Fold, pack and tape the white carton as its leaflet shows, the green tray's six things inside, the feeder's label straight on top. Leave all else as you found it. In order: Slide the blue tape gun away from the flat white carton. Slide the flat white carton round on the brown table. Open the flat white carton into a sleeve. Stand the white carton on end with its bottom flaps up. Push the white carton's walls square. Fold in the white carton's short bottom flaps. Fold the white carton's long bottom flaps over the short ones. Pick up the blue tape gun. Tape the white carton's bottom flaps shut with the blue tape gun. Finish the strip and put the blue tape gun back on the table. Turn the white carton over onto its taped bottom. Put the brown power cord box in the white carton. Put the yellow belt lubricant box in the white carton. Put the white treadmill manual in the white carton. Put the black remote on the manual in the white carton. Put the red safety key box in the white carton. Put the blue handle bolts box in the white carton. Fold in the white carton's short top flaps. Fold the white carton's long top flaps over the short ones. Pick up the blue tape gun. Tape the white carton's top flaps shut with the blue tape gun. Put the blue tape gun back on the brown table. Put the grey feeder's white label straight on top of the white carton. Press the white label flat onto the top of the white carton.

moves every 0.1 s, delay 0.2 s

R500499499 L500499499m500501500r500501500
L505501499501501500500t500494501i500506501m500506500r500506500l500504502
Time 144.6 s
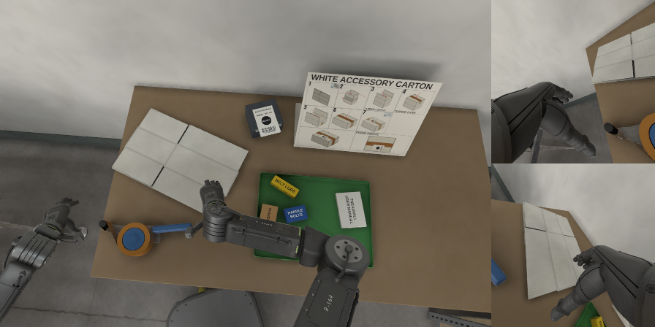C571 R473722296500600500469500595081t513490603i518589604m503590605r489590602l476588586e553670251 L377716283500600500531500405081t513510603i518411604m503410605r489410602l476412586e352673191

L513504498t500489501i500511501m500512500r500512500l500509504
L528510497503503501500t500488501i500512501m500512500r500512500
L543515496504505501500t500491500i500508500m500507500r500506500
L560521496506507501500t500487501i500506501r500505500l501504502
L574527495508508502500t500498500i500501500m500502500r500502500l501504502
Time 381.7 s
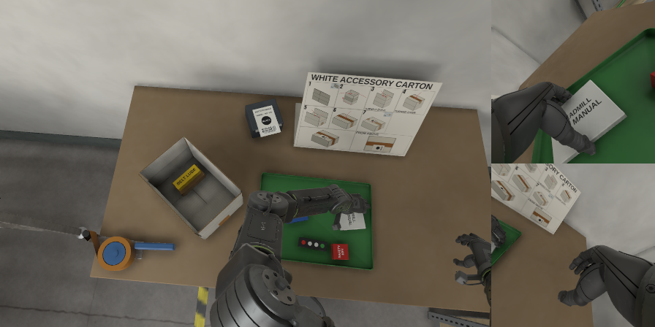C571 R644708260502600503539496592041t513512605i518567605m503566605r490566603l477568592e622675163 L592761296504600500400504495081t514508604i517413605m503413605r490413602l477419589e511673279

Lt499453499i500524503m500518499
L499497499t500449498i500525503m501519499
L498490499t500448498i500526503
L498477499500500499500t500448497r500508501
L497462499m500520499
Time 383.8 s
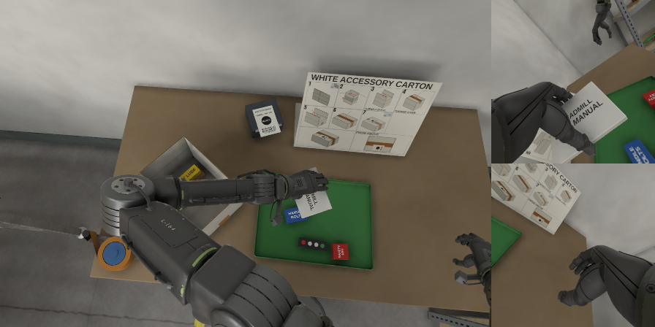C571 R643708260502600503539496592041t513512605i518567605m503566605r490566603l477568592e622675164 L542704300530595507409530473081t513509604i517413605m503414605r489414602l477421590e443636277

L475498502500496502500
L476499502500497502500
L475499502500496502500e489493482
L473499502500496503500t501449498r501508502e486506466
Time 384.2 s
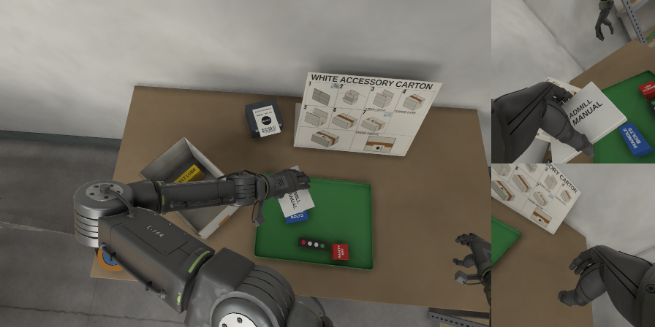C571 R643708260502600503539496592041t513512605i518567605m503566605r490566603l477568592e622675164 L531703301528596507410529469081t511509604i518413605m503414605r490413602l477421590e437629272

L466499502499495503500e484518447
L458498501498495504500e485523435
L451498500497495504500e489523430
L441499501496493506500e494522429
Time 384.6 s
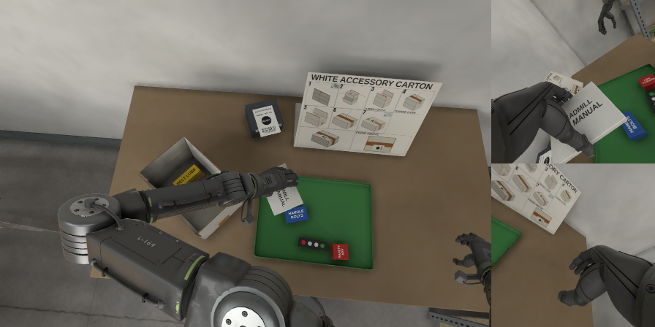C571 R643708260502600503539496592041t513512605i518567605m503566605r490566603l477568592e622675164 L522704302524597509410526464081t511509604i518413605m503414605r490413602l477421590e433629263

L431500503496492509500e499519433
L423502504495490511500e505520439
L419503505494489513500t502448498i499524503r500507501e510523446
L420504505494489513500e515527456
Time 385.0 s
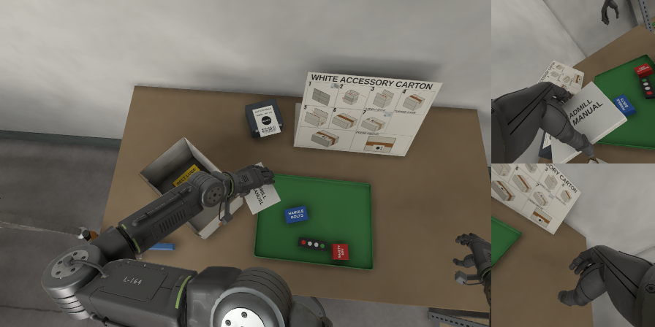C571 R643708260502600503539496592041t513512605i518567605m503566605r490566603l477568592e622675164 L505703303518598506412519457081t511509604i518413605m503414605r490413603l477421590e430636242

L424504504494490512500e517528468
L437503503495491510500e516525479
L453502502496493508500e513520488
L471501501e508513494
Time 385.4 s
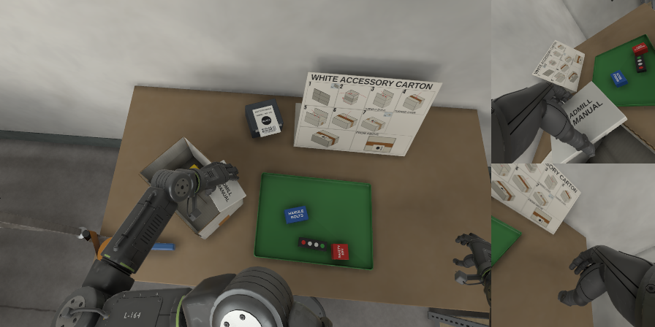C571 R643708260502600503539496592041t513512605i518567605m503566605r490566603l477568592e622675164 L480704305505600502416505447081t512509604i517413605m503414605r489413602l477421590e434643226

Le504507498
L494500499499499502500
hold
Lt502449498r500508501
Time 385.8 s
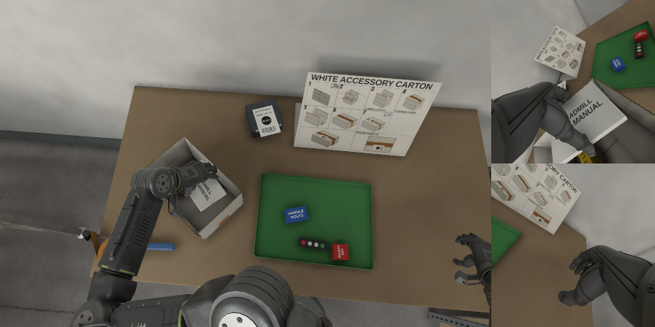C571 R643708260502600503539496592041t513512605i518567605m503566605r490566603l477568592e622675164 L468705306499600499419498442081t512509604i517413605m503414605r489413602l477421590e437648223

hold
L501500499500500501500
L501506499499500502500e505508502
L501515499497500504500e511518503
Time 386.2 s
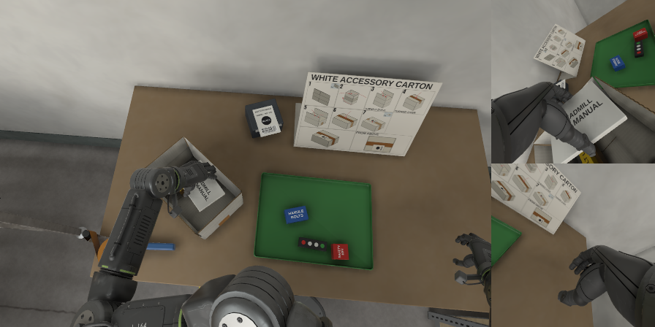C571 R643708260502600503539496592041t513512605i518567605m503566605r490566603l477568592e622675164 L467705306498600498419497441081t513509604i517413605m503414605r489414602l477421590e437648223

L501531499495500507500e520530505
L501545498494501509500e521531509
L502558498495501508500
L502566498496501506500
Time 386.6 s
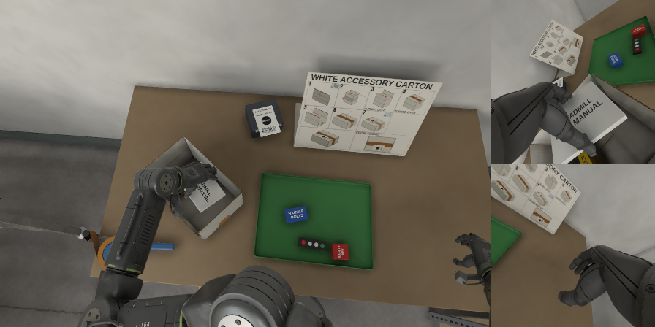C571 R643708260502600503539496592041t513512605i518567605m503566605r490566603l477568592e622675164 L467710306494600495419492442081t514509604i517413605m503414605r489414602l477421590e440653224

L501572498498500504500
L501574498t499449498i500523503r501508501e519522517
L501570498
L500563498
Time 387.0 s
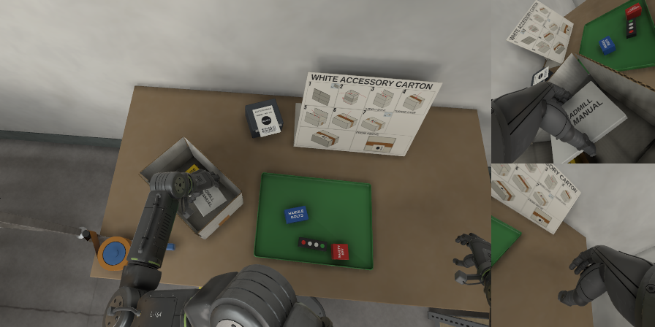C571 R643708260502600503539496592041t513512605i518567605m503566605r490566603l477568592e622675164 L467730305487599490420484443081t514509604i517413605m503414605r489414602l477421590e446662228

L500551498
L500539499
L500526499
L500517499
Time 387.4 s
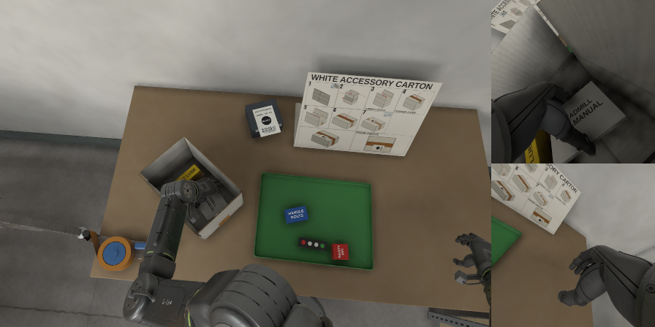C571 R643708260502600503539496592041t513512605i518567605m503566605r490566603l477568592e622674164 L467751305486599489420483443081t513509604i517413605m503414605r489414602l477421590e453668234

hold
hold
hold
hold
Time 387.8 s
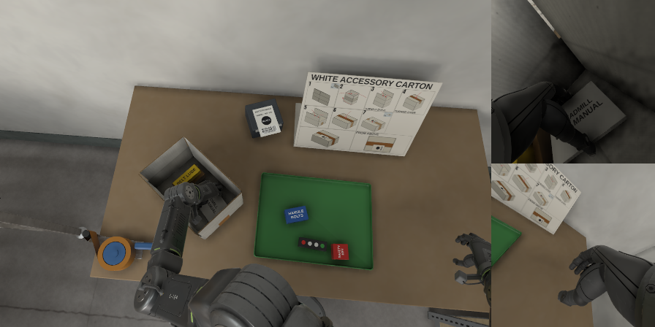C571 R643708260502600503539496592041t513512605i518567605m503566605r490566603l477568592e622674164 L468758305486599490420483443081t513509604i517413605m503414605r489414602l477421590e456671236

L500500499t498461501i500517503m501516500r501507501
Lt499487503i500506502m500505501r500502501
Lt500501500i500499500m500499500r500499500
Lt500501500i500499500m500499500r500499500l500499499
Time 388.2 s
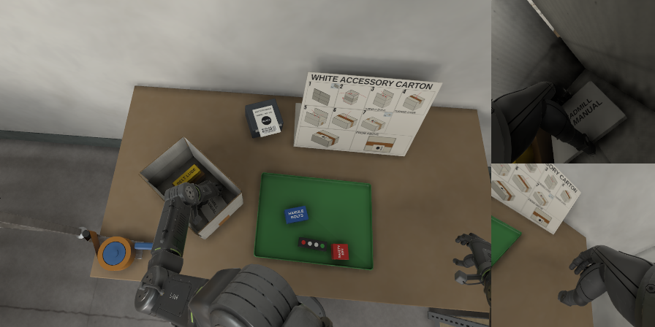C571 R643708260502600503539496592041t513512605i518567605m503566605r490566603l477568592e622674164 L468758305486599490420483443081t513509604i517413605m503414605r490414602l477421590e456671237

Lt500501499i500499500m500498500r500498500l500498499
Lt500504498i500495498m500494498r500494498l500495498
Lt500505497i500494497m500493497r500493498l500492496
Lm500495498r500495498l499490494
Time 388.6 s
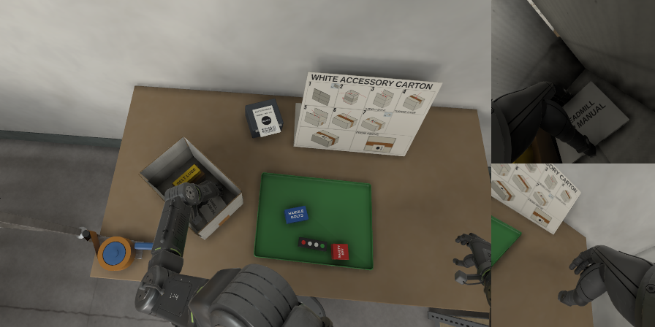C571 R643708260502600503539496592041t513512605i518567605m503566605r490566603l477568592e622674164 L468758305486599490420483443081t513511603i517411604m503412605r489412602l477419589e456671237

Lt499502499l500494496
Li500499499
hold
hold
L500494499
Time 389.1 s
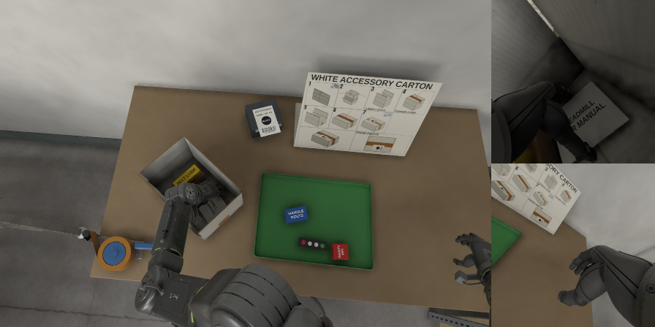C571 R643708260502600503539496592041t513512605i518567605m503566605r490566603l477568592e622674164 L468758305486599490420483443081t512515601i517406601m503406603r489406600l478412586e456671237

L500487499
L499473499
L500458499
L499444499
L500433498l499498499
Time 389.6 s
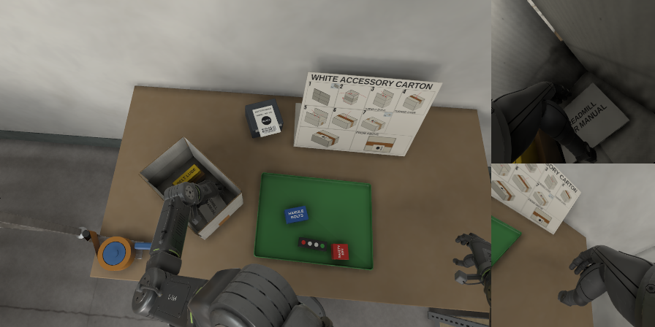C571 R643708260502600503539496592041t513512605i518567605m503566605r490566603l477568592e622674164 L468755305486599490420483443081t512515601i517406601m503406603r489406600l478412585e455670235

L500426498
L500423498
L500424499l499497498
L500428499
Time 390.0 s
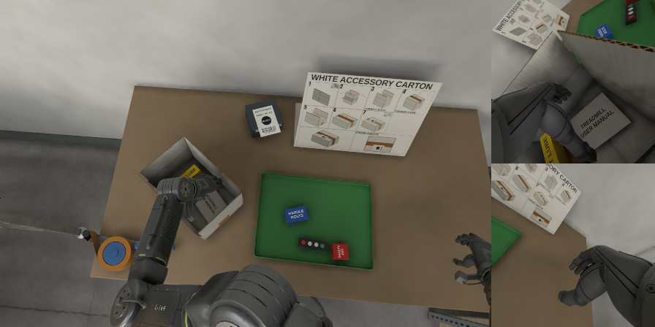C571 R643708260502600503539496592041t513512605i518567605m503566605r490566603l477568592e622674164 L467736305486599490420483442081t512515601i517406601m503406603r489406600l477411585e447662230

L501440499
L500455499l500499499
L500472499
Ll500499499
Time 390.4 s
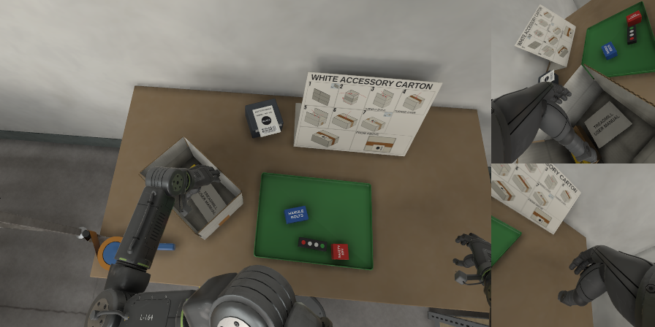C571 R643708260502600503539496592041t513512605i518567605m503566605r490566603l477568592e622674164 L467714305486599491420483442081t512515601i517406601m503406603r489406600l476408583e440654227

Ll500499499
hold
hold
hold
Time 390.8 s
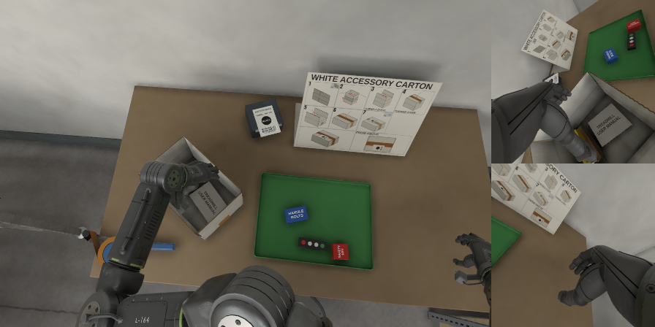C571 R643708260502600503539496592041t513512605i518567605m503566605r490566603l477568592e622674164 L467707305486599490420483443081t512515601i517406601m503406603r489406600l477410584e438651227

L509500495500507499500t500494503i500505503m500506502r500506502l500505503
L519501491499515499500t500489504i500510504m500511502r500512502l500509505
L537502484498528498500t500488503i500512503m500512502r500512502l500510505
L552503478498539497500t500489502i500511502m500510501r500510501l500510504e498500520
L565504472497549496500t500494500i500509500m500511500r500511500l500504502e498500531
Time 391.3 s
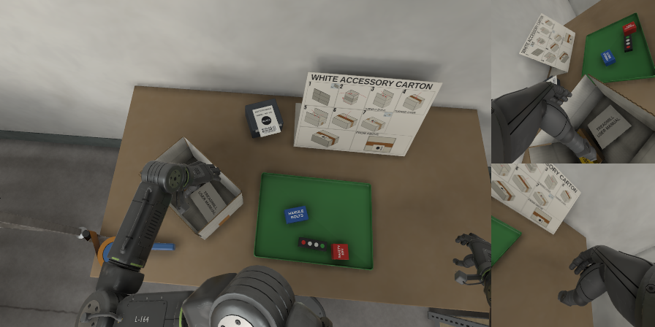C571 R643708260502600503539496592041t513512605i518567605m503566605r490566603l477568592e622674164 L470707304486599491417483447081t512511603i517410604m503411604r489411601l477416588e438651227

L573504469497555495500t500499500m500510500r500505500l500503501e495492549
L576503467497558494500t500499500i500505500m500505500r500504500l500503501e497488563
L577502466497559494500t500495500i500505500m500504500r500504500e501481581
L578501465497560494500t500495500r500504500e513476598
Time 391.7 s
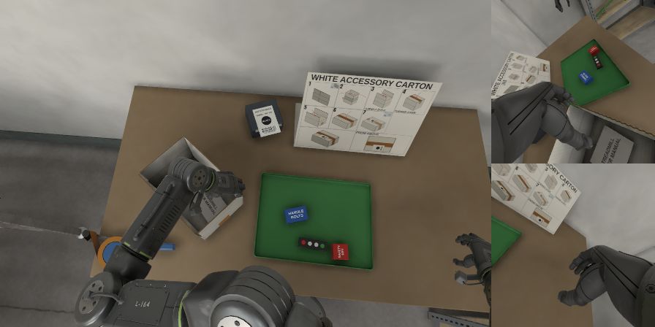C571 R643708260502600503539496592041t513512605i518567605m503566605r490566603l477568592e622674164 L488708297485599495401485492064t513501605i517423605m503425605r489424602l477423591e437650236

L576501465496559494500t500496500e529484601
L571505466496557495500t500496500
L565512469497554496500t500496500i500503500m500501500e560525566
L561525472498550496500t501486500i500508500m500504500e568536549
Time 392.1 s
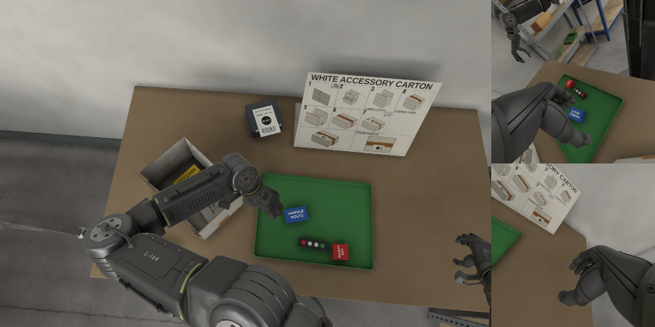C571 R643708260502600503539496592041t513512605i518567605m503566605r490566603l477568592e622675164 L514709287490599500416491554056t513497605i517428605m503428605r489428602l477427592e440645264

L557538475498546496500t500499500i500501500m501500500e574538538
L555549477498543496500t500501500i500498500m500499500e579535531
L553556479498541496500e582530525
L550558480499539496500m500499500e583524520
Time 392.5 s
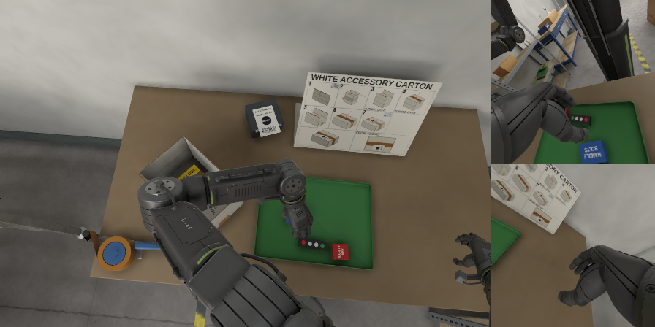C571 R643708260502600503539496592041t513512605i518567605m503566605r490566603l477568592e622675164 L533716278494600501457496590044t513488605i517433605m503431605r489428602l477427592e460654282

L546555482499535496500e582518514
L537545485500529497500e570511509
L527533489500522498500e554505505
L515519494e534502503
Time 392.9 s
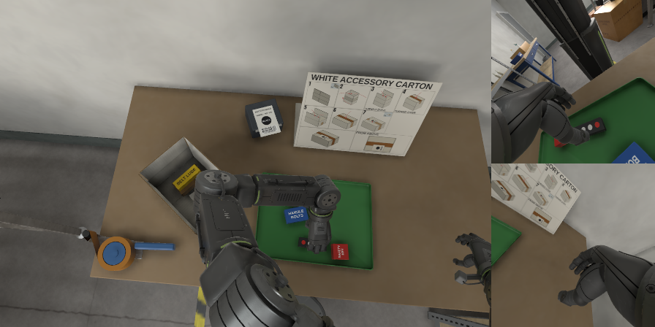C571 R644709260502600503539496592041t513512605i518567605m503566605r490566603l477568592e622675164 L550735271498600500498500600051t513493605i517429605m503429605r489428602l477427592e486663288

L507509497
hold
L500501499500501499500
hold
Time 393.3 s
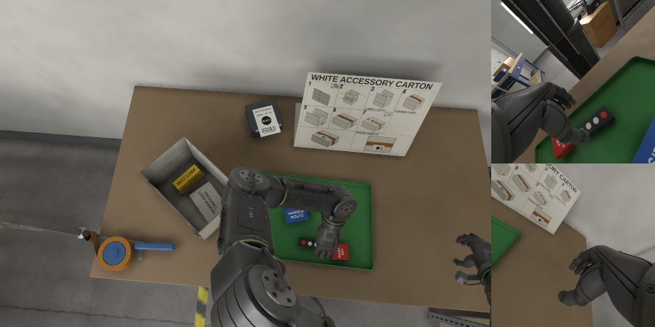C571 R644708260502600503539496592041t513512605i518567605m503566605r490566603l477568592e622675163 L557743269499600500517500598051t513493605i517429605m503429605r489428602l477427592e500665290

hold
hold
L499506499e505499501
L499514499e509499500
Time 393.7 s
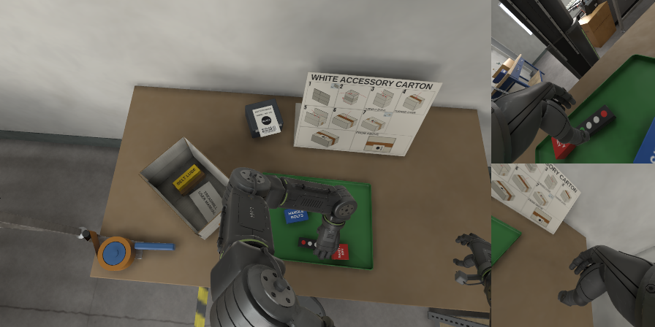C571 R644708260502600503539496592041t513512605i518567605m503566605r490566603l477568592e622675163 L557744269500600500518500598051t513493605i517429605m503429605r489428602l477427592e500665290

L499525499e514504496
L499534498
L500537498
L499534498501499500500
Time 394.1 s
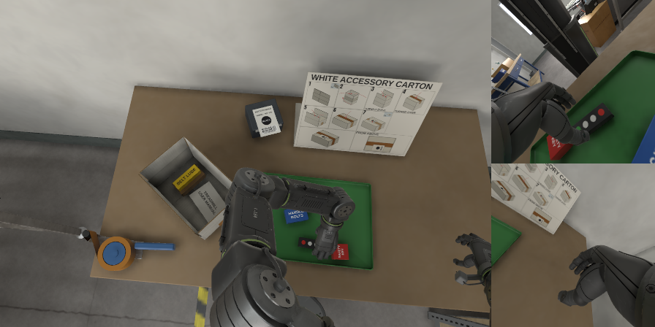C571 R644708260502600503539496592041t513512605i518567605m503566605r490566603l477568592e622675163 L557749269500600499518501598051t513493605i517429605m503429605r489428602l477427592e502665289

R499499499 L499526498
L499518499
L499510499
hold
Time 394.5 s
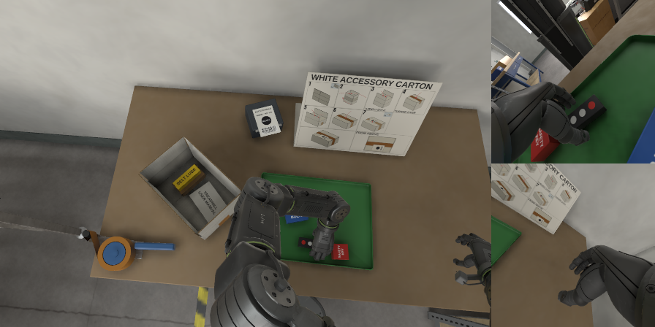C571 R644708260502600503539496592041t513512605i518567605m503566605r490566603l477568592e622675163 L557759268500600500517501599051t513493605i517429605m503429605r489428602l477427592e507669285

hold
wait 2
Lt500495500i500506500m500505500r500506500l500504500
Lt500490500i500511500m500511500r500511500l500510500
Lt500489500i500512500m500512500r500512500l500510499
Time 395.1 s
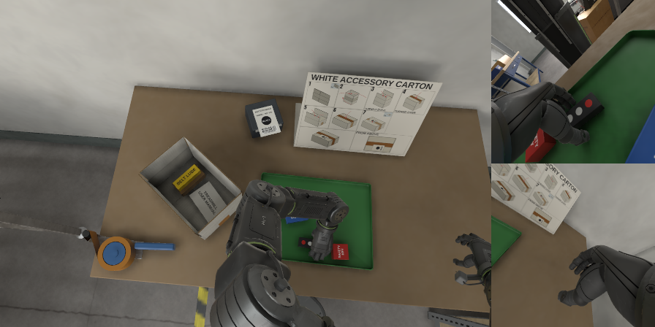C571 R643708260502600503539496592041t513512605i518567605m503566605r490566603l477568592e622675163 L557761268500600500517500599051t513493605i517429605m503429605r489428602l477427592e508670284

L500500500t500489500i500512500m500512500r500512500l500509499
Lt500491500i500505500m500505500r500505500
Lt500500499i501500500m500501500r500505500l500505500
Lt501483495i500507498m500503498r500502499l500505500
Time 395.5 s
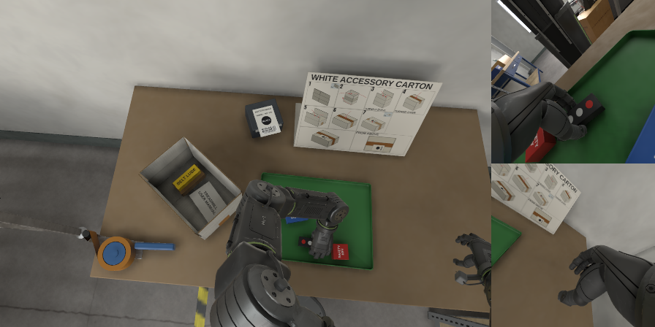C571 R643708260502600503539496592041t513512605i518567605m503566605r490566603l477568592e622675163 L557761268500600500517500599030t513483605i517441605m503440605r489440602l477438592e508670284

Lt503467487i500517495m500508497r500505499
Lt505457478i499523491m500512495r501506498
Lt504459480i499524491
L499499499t504459479i499526490m501514495r501507498l500502500
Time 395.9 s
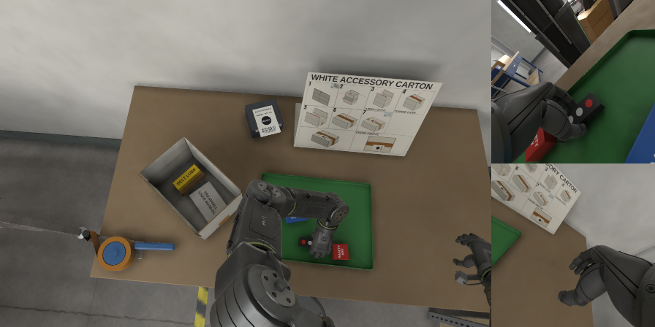C571 R643708260502600503539496592041t513512605i518567605m503566605r490566603l477568592e622675163 L557761268500600500517500599027t513481604i518441605m503441605r489442602l477443591e508670284

Lt503460480
Lt503461480i501525490
Lt501462482i502524491m501512496r500504499
Lt500464483i502523492m501511496
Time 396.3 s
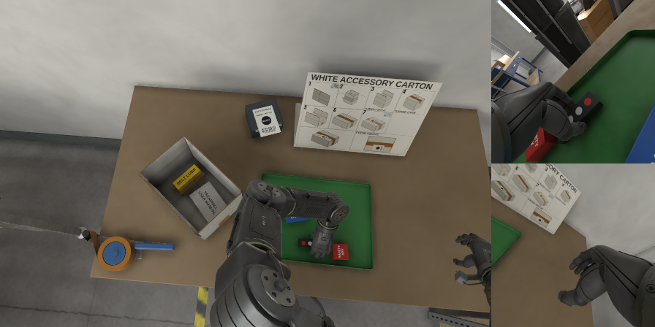C571 R643708260502600503539496592041t513512605i518567605m503566605r490566603l477568592e622675163 L557761268500600500517500599025t515480604i515441605m503442605r489444602l477445591e508670284

Lt499466485i500522493m500510497
Lt499467486i500521493
L499495499t499470488i499519494m500509497
L499488499t499471489i499518494r501504499
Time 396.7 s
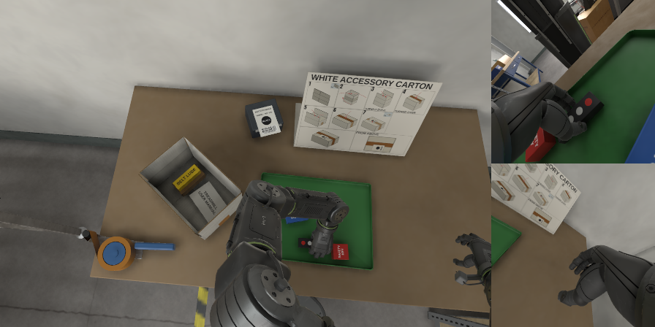C571 R643708260502600503539496592041t513512605i518567605m503566605r490566603l477568592e622675163 L557761268500600500517500599026t515480604i518441605m504442605r489443602l477446591e508670284

L499475500t499473490i500517495m501509497
L499460500m501508497e483483520
L497445501t499474491e479472529
L494433502500498500500e476462535
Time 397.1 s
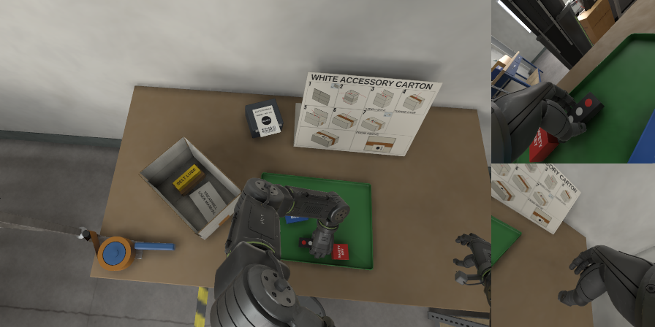C571 R644708260502600503539496592041t513512605i518567605m503566605r490566603l477568592e622675163 L557758268500600500517500599026t513480604i518441605m503442605r490443602l477446591e506669285

L490424503500497500500t499472490e472455537
L486419504500495501500e469450536
L481417505500494501500e467448531
L478417506500492501500e464449524
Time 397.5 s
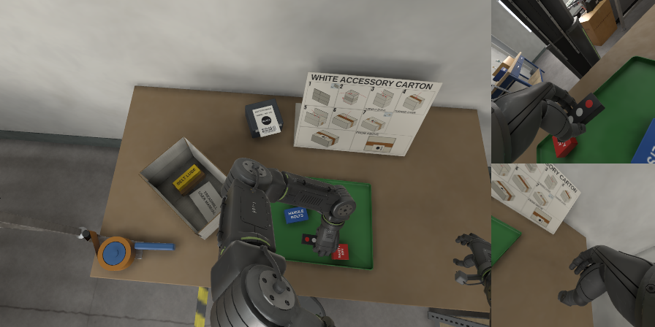C571 R643708260502600503539496592041t513512605i518567605m503566605r490566603l477568592e621674163 L556739269501600501516498599026t512481604i518442605m504442605r490442602l477446591e499659295

L471424508500489502500e456452515
L461437513501485502500t502472490e447454506
L448455518501480502500
L436472524502475502500
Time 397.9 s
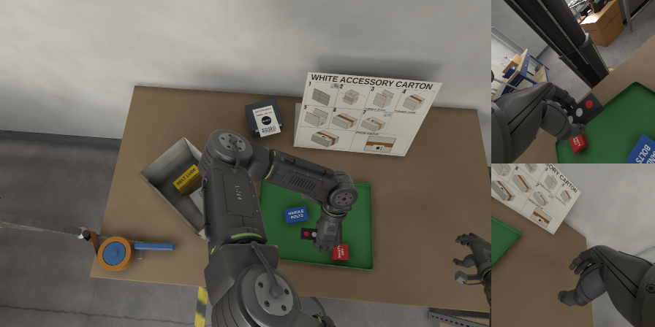C571 R643708260502600503539496592041t513512605i518567605m503566605r490566603l477568592e622675163 L550714272500600503508497600026t512481604i518442605m504442605r490442602l477446591e487643304

L426484528503472502500
L421490531504470503500
L419494531504469503500
L418496532505468503500
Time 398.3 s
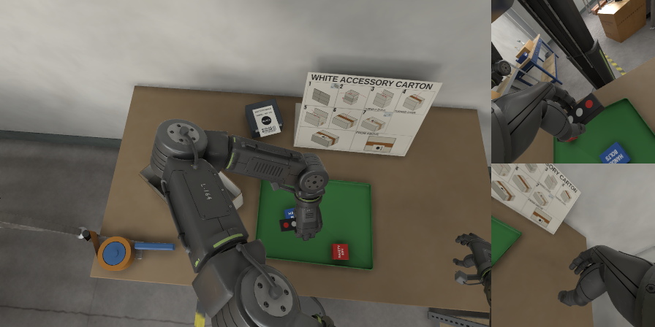C571 R643708260502600503539496592041t513512605i518567605m503566605r490566603l477568592e622675163 L532702279498600505484495599026t512481604i518442605m504442605r490442602l477446591e465628300

L419499532505468503500
L419502532505468503500
L420505532505469503500
L422507531505470503500
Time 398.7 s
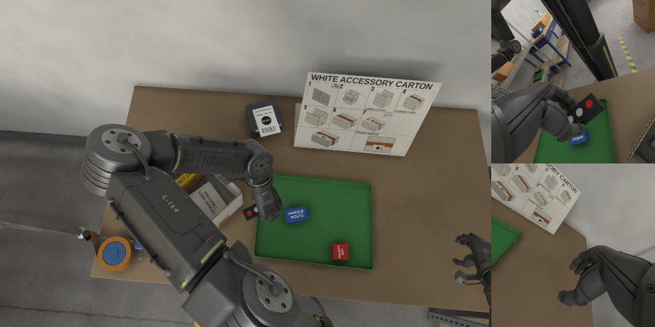C571 R643708260502600503539496592041t513512605i518567605m503566605r490566603l477568592e622675164 L507701289493600507451491587026t512481604i518442605m504442605r490442602l477446591e446609289

L431506528505474503500
L445505521505479502500t503472490e489491482
L463503514504486502500
L479501506502492501500
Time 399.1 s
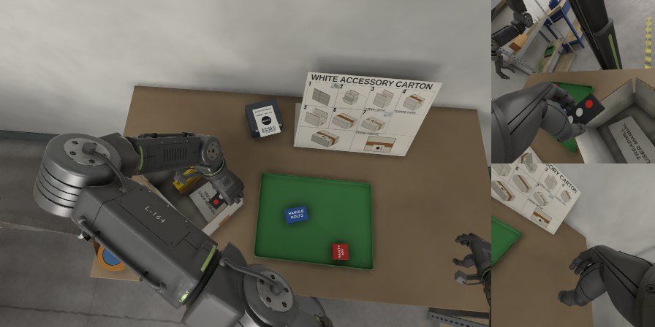C571 R643708260502600503539496592041t513512605i518567605m503566605r490566603l477568592e622675164 L482703299488599508426486566026t512481604i518442605m504442605r490442602l477446591e440599280

hold
hold
hold
hold
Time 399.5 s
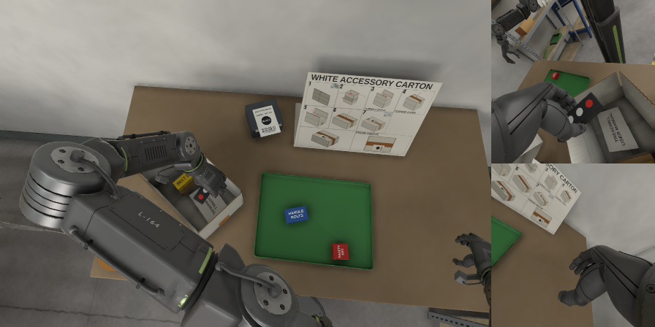C571 R643708260502600503539496592041t513512605i518567605m503566605r490566603l477568592e622674164 L473704303486599510419483556026t513481604i518442605m504442605r490442602l477446591e438598277

L500506499
L501515499
L501530500
L501544501
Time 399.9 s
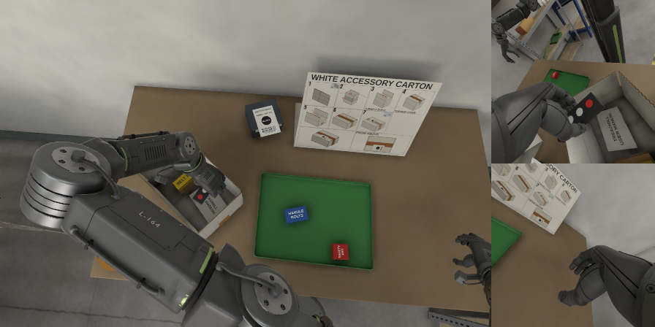C571 R643708260502600503539496592041t513512605i518567605m503566605r490566603l477568592e622674164 L473706303486599510419483556026t513481604i518442605m504442605r490442602l477446591e439599278

L500557500
L500566500
L500571499
L500573499501500501500
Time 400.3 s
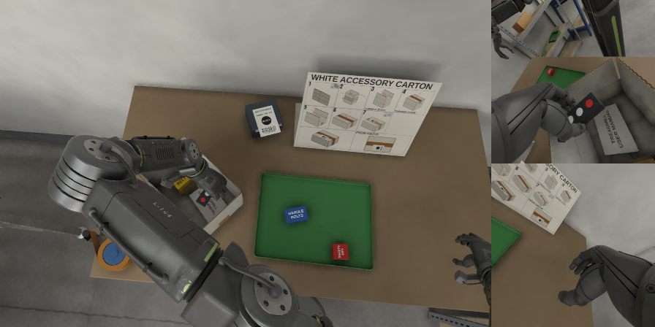C571 R643708260502600503539496592041t513512605i518567605m503566605r490566603l477568592e622675164 L473719304486599509419484556026t513481604i518442605m504442605r490442602l477446591e442606283

L500570499
L500563499
L500552498
L499540496
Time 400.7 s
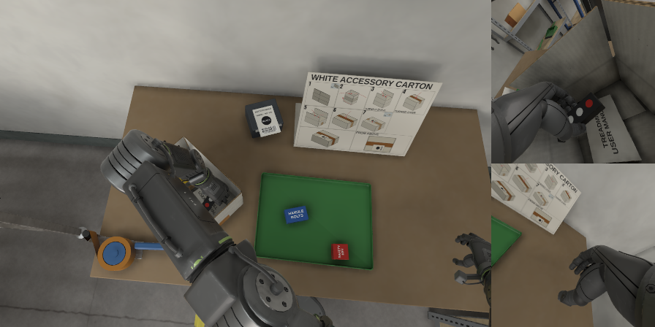C571 R643708260502600503539496592041t513512605i518567605m503566605r490566603l477568592e622674164 L473744305486599509419483556026t513481604i518442605m504442605r490442602l477446591e455627294

L499527496
L499517497
L500509498
hold
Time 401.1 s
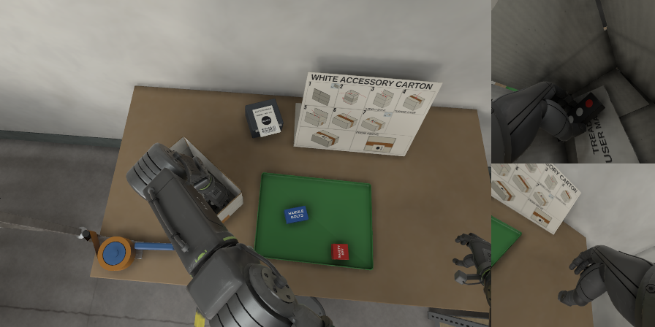C571 R643708260502600503539496592041t513512605i518567605m503566605r490566603l477568592e622675163 L473755304486599509419483556026t513481604i518442605m504442605r490442602l477446591e458637292

hold
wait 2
Lt501485497i499509498m500504499r500502499
Lt500499500i500501500m500501500r500501500
Lt500501500i500499500m500499500r500499500l500499500
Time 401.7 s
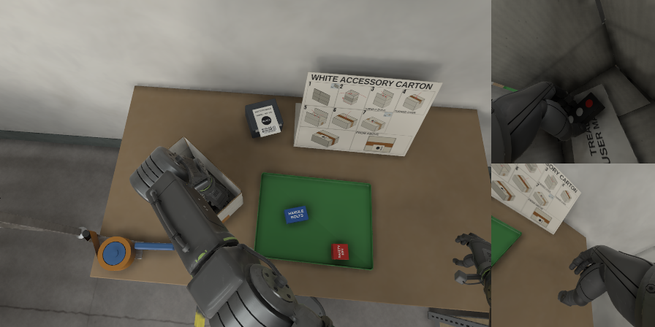C571 R643708260502600503539496592041t513512605i518567605m503566605r490566603l477568592e622675164 L473757304486598510419483556026t513481604i518442605m504442605r490442602l477446591e459640292

Lt500501500i500498500m500498500r500498500l500498500
Lt500501500i500498500m500497500r500497500l500497500
Lt500502500i500497500m500497500r500496500l500496500
Lt500506500i500493500m500493500r500492500l500489500
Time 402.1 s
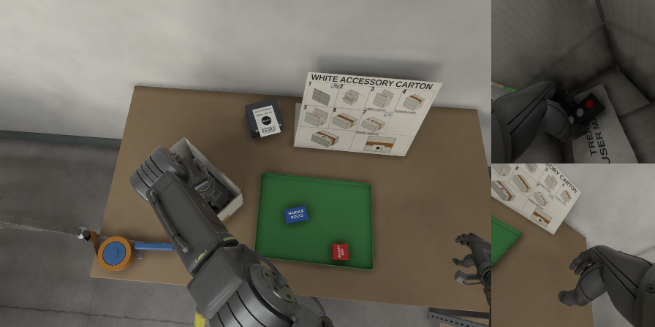C571 R643708260502600503539496592041t513512605i518567605m503566605r490566603l477568592e622675164 L473757304486598510419483556031t514484605i518441606m504441605r490441602l477445591e459640292

Lt499505500m500495500r500494500
Lt499503500i499496500l500492500
Lt499500500l500496500
hold
